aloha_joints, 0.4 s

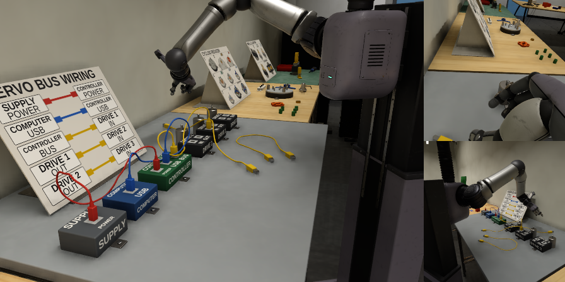R joints 127 30 14 91 -84 -84 -161, 483 -401 975, 34 -55 -76, -85 -53 0, 21, tips 12 16 104, 13 63 105, 5 37 62, -8 34 55. Torso joints 792. Base. Camera 598 886 1209, -17 -93 -31, -98 18 0
[2.224, 0.530, 0.253, 1.586, -1.474, -1.474, -2.812, 0.27, 0.012, 0.016, 0.104, 0.013, 0.063, 0.105, 0.005, 0.037, 0.062, -0.008, 0.034, 0.055, 0.792, 0.000, 0.000, 0.000]

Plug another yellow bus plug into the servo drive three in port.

[1.867, 0.484, 0.237, 1.336, -1.587, -1.314, -2.676, 0.27, 0.012, 0.016, 0.104, 0.012, 0.062, 0.105, 0.005, 0.037, 0.062, -0.008, 0.034, 0.055, 0.792, 0.000, 0.000, 0.000]
